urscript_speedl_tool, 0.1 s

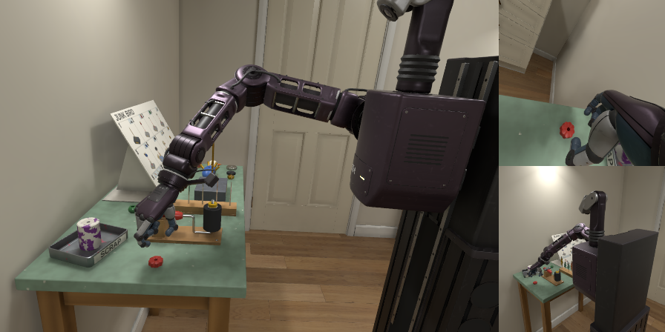R -165 347 531, 0 100 -1, -54 0 -84, 26, tips 13 13 91, 13 66 91, 5 36 62, -9 33 56, -18 33 50. Base. Camera 400, 2 30 95, 100 -7 0

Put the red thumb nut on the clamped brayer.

speedl(in_tool([-0.001, 0.019, 0.035, -0.01, 0.00, 0.12]), a=5)
rq_move(173)
set_thumb([0.000, 0.000, 0.000])
set_index([0.000, 0.000, 0.000])
set_middle([0.000, 0.000, 0.000])
set_ring([0.000, 0.000, 0.000])
set_little([0.000, 0.000, 0.000])
set_base([0.000, 0.000, 0.00])
